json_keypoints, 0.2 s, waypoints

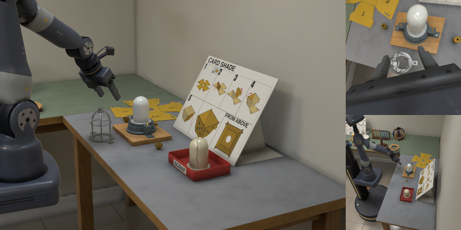R 391 217 165, 48 31 -82, 54 -84 0, 65. Camera -25 -1437 632, 35 89 -30, 93 -37 0
{"arm": {"points": [333.6, 179.6, 263.5, 367.9, 252.5, 164.8, 414.2, 180.8, 164.9]}}

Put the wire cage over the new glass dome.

{"arm": {"points": [303.2, 184.2, 258.1, 330.8, 258.7, 158.6, 382.4, 190.6, 158.5]}}
